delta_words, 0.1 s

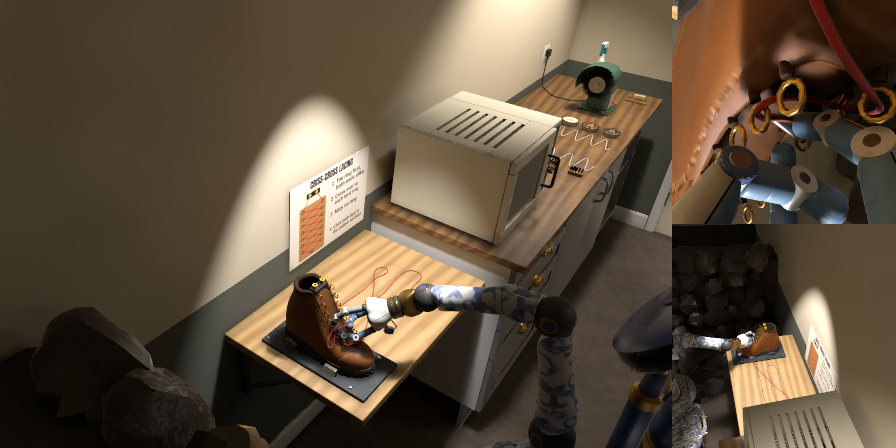R 59 1103 1199, -90 43 1, -14 -27 -95, 24, tips 0 29 103, 13 8 147, -14 7 147. Base. Camera 2038, 3 54 84, 100 -5 0

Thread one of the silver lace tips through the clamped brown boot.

R left 1 down 1 tipaway 0 close 1t500500499i500500500m500500500 B500500500
